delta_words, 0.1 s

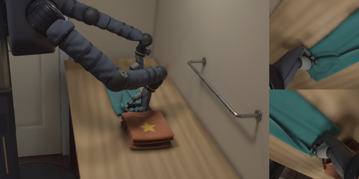R 23 833 1433, -89 40 -20, 39 91 9, 0, tips 13 47 124, 22 51 126, 3 52 126, -13 47 121, -28 48 109. L 16 823 1750, -78 60 -19, -58 -80 -13, 0, tips 11 -50 121, 21 -43 123, 2 -53 128, -12 -47 122, -27 -49 109. Camera 864, 3 46 89, 100 -7 0

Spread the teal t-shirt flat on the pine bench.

R up 1t508539475i497476487m502485492r500500500l500501500 L up 1 tipaway 0t509469480i497518489m503518490r500499500l499499500
